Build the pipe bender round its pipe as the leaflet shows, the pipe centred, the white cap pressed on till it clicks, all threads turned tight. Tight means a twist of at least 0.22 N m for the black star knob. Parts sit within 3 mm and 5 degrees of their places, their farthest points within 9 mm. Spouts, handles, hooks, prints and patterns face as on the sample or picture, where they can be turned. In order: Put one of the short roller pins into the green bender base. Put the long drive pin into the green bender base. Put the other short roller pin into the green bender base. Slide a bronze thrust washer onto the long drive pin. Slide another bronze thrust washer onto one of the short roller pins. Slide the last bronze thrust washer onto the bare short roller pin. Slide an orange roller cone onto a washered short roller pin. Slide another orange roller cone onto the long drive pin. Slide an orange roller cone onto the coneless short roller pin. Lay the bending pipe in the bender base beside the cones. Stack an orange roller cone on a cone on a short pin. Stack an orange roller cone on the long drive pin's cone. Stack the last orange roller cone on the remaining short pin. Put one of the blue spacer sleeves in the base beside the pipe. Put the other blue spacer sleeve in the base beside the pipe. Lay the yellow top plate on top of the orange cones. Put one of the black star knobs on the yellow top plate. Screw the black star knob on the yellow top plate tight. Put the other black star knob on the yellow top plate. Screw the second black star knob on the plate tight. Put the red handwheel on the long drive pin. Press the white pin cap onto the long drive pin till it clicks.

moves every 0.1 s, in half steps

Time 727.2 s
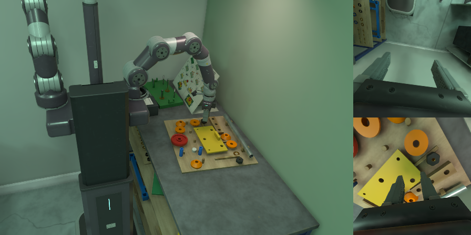C535 R564743604503600499533500594038e527627592 L344677612500600500405500467094e366585557

R567504422499540499500
R565506421499540496500
R567506419499540496500
R567506417497540497500
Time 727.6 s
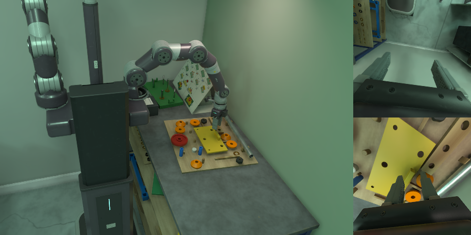C535 R578744588504600497558500581038e533632582 L344677612500600500405500467094e366585557

R568508415496540496500
R571510412496540496500
R572514411496540496500
R571518410496540496500
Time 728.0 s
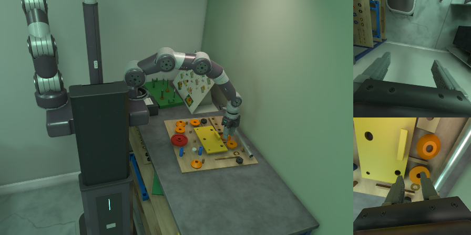C535 R593747570504600494579501561038e539642571 L344677612500600500405500467094e366585557

R564524417496536496500
R554528427496530496500
R534540452496520496500
R516544479
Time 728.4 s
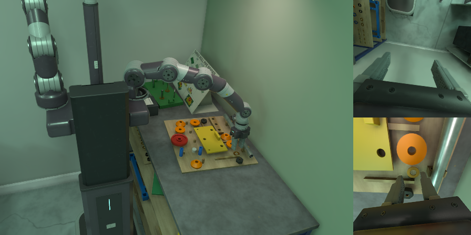C535 R603754557504600491589501545038e543658564 L344677612500600501405500467094e366585557

R504532496
R500512500499500499500
hold
R499496501
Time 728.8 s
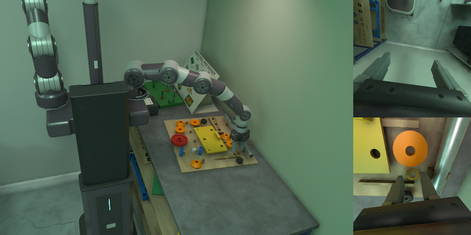C535 R603757556504599491589500545038e543663563 L344677612500600500405500467094e366585557

hold
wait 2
R497496503
hold
hold
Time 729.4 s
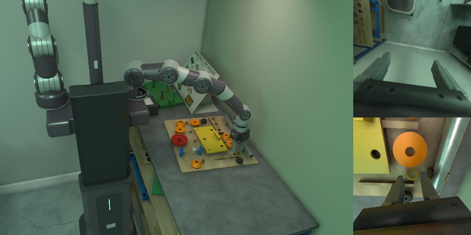C535 R603757557504599491589500545038e543662564 L344677612500600500405500467094e366585557

hold
R499502501501500499500
R497504503
R494504503501500499500
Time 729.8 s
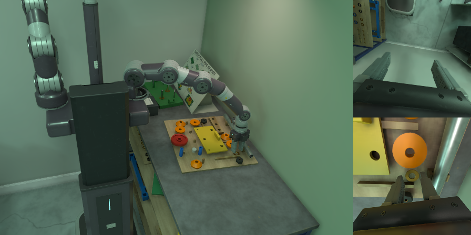C535 R603757557505599491589499545038e543663564 L344677612500600500405500467094e366585557

R496506504501500499500
R496512501501500499500
R497518500
R497512500
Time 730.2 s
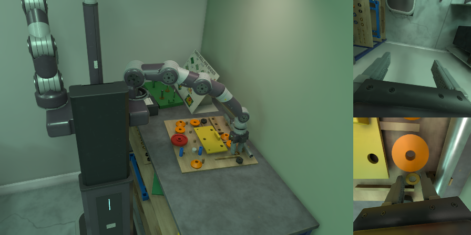C535 R603760557506600492589499545038e543664564 L344677612500600500405500467094e366585557

hold
hold
hold
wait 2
R500500500
